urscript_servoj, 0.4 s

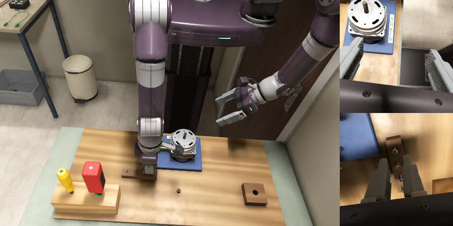R joints -6 61 41 62 0 16 96, 457 -147 84, 0 0 -100, 100 -1 0, 22. L joints 13 47 41 106 86 42 -19, 289 88 200, -6 -71 -71, -100 9 0, 94. Torso joints 975. Base. Camera 867 -122 800, -68 4 -73, -2 100 7
servoj([-0.1043, 1.0687, 0.7086, 1.0767, 0.0081, 0.2844, 1.6774]) # right
rq_move(196) # right
servoj([0.2298, 0.8123, 0.7146, 1.8463, 1.4950, 0.7406, -0.3309]) # left
rq_move(0) # left
set_torso([0.975])
set_base([0.000, 0.000, 0.0000])

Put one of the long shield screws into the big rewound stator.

servoj([-0.1055, 1.1141, 0.7099, 1.0474, 0.0075, 0.2539, 1.6691]) # right
servoj([0.2285, 0.8133, 0.7126, 1.8459, 1.4928, 0.7394, -0.3274]) # left
